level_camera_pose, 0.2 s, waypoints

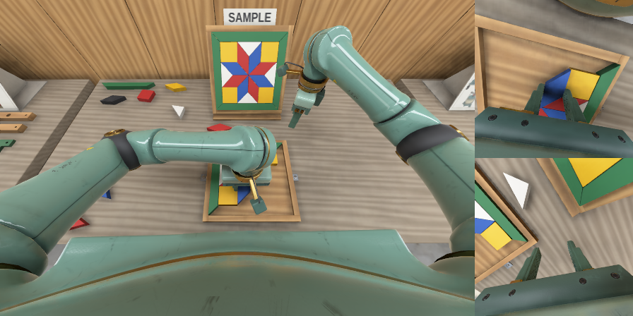R 191 398 372, -2 100 0, 37 1 93, 52. L 19 444 148, 0 100 0, -100 0 -1, 37. Base. Camera 485, 0 88 48, 100 0 0
R548599343498600500537501593052 L505611287500600500400500499037 B500500500

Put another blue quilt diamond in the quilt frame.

R548600343 L505611287500600500400500499047
